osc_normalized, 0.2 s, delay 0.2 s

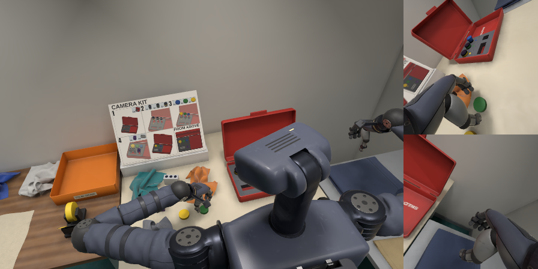R 425 -517 224, 0 0 -100, 99 -16 0, 60, tips 15 10 124, 21 84 125, 4 84 125, -13 85 122, -27 86 109. L 411 145 49, 0 0 -100, -71 71 0, 54, tips 15 -12 124, 24 -81 125, 6 -82 125, -10 -40 66, -21 -39 60. Base. Camera -235 217 977, 76 -11 -64, -20 -98 -7

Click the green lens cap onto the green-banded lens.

[0.000, 0.000, 0.000, 0.000, 0.000, 0.000, -0.25, 0.000, 0.000, 0.000, 0.000, 0.000, 0.000, 0.000, 0.000, 0.000, 0.000, 0.000, 0.000, 0.000, 0.000, 0.000, 0.002, 0.000, -0.074, 0.000, 0.000, 0.000, -0.13, 0.000, 0.000, 0.000, 0.000, 0.000, 0.000, 0.000, 0.000, 0.000, 0.000, 0.000, 0.000, 0.000, 0.000, 0.000, 0.000, 0.000, 0.000]
